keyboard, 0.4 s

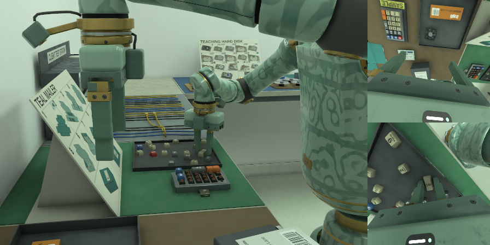R 59 390 1076, -1 100 0, 90 1 -44, 25. L -96 152 478, 0 100 0, -3 0 100, 110. Base. Camera 408, 0 27 96, 100 0 0

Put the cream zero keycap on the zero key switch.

R> w1 x12
